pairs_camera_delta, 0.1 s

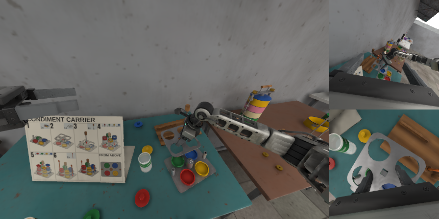R 78 147 554, -34 67 66, 36 -56 75, 62. L -216 -27 251, 78 -20 59, 62 33 -71, 110. Base. Camera 560, 0 -80 -60

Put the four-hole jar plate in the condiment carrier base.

R: position x=+23 y=+35 z=-25 rotation rx=-0.5 ry=-0.4 rz=-1.0 grip=-11 | L: position x=+0 y=+0 z=+0 | base forward=+0 left=+0 turn_left=+0.0
